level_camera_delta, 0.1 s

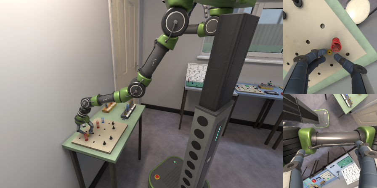R 399 -105 1109, 0 100 0, -63 0 78, 126, tips 0 -75 146, 12 74 147, -12 74 147. L -376 657 728, 10 99 5, -90 11 -42, 19, tips 0 19 146, 12 -18 146, -12 -18 147. Base. Camera 1537, 1 43 90, 100 -2 0

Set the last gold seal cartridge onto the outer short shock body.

R500500500500500500500 L500504500500500500499t500499499i500500500m500501500 B500500500
